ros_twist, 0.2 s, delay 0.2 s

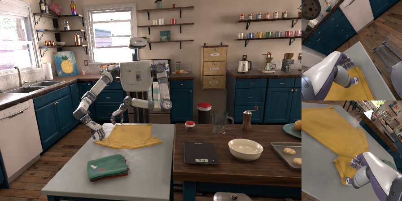R 609 -203 836, 0 0 -100, -4 100 0, 40, tips 15 20 124, 21 74 125, 4 75 125, -13 75 122, -28 77 109. L 305 -139 835, 0 0 -100, -5 100 0, 40, tips 15 -19 125, 21 -75 125, 4 -75 125, -12 -75 122, -27 -77 109. Base. Camera 1918 366 1481, -96 -12 -27, -12 99 -4

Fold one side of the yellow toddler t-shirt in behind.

right_twist: {linear: {x: -0.002, y: 0.004, z: -0.033}, angular: {x: 0.00, y: 0.00, z: 0.00}}
right_gripper: {position: 0.040}
right_thumb: {thumb_x: 0.000, thumb_y: 0.000, thumb_z: 0.000}
right_index: {index_x: 0.000, index_y: 0.000, index_z: 0.000}
right_middle: {middle_x: 0.000, middle_y: 0.000, middle_z: 0.000}
right_ring: {ring_x: 0.000, ring_y: 0.000, ring_z: 0.000}
right_little: {little_x: 0.000, little_y: 0.000, little_z: 0.000}
left_twist: {linear: {x: -0.001, y: -0.002, z: -0.031}, angular: {x: 0.00, y: 0.00, z: 0.00}}
left_gripper: {position: 0.040}
left_thumb: {thumb_x: 0.000, thumb_y: 0.000, thumb_z: 0.000}
left_index: {index_x: 0.000, index_y: 0.000, index_z: 0.000}
left_middle: {middle_x: 0.000, middle_y: 0.000, middle_z: 0.000}
left_ring: {ring_x: 0.000, ring_y: 0.000, ring_z: 0.000}
left_little: {little_x: 0.000, little_y: 0.000, little_z: 0.000}
cmd_vel: {linear: {x: 0.000, y: 0.000}, angular: {z: 0.00}}
